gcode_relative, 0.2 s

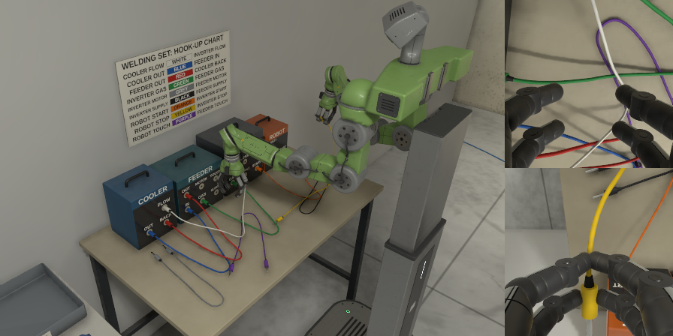R 509 -320 290, 20 -13 -97, 1 99 -13, 0, tips 18 -3 146, 18 6 147, -18 12 146, -18 -13 145. L 556 263 168, 0 0 -100, -97 -25 0, 44, tips 18 30 147, 18 -30 146, -18 -30 146, -18 30 147. Base. Camera -501 1344 1227, 56 -64 -53, -75 -66 1

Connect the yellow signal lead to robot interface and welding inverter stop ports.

T1 G91 G1 X-0.1 Y0.4 Z0.2
T2 G91 G1 X-15.1 Y-22.0 Z-1.8 A-0.1 B0.0 C-1.4 S43.2
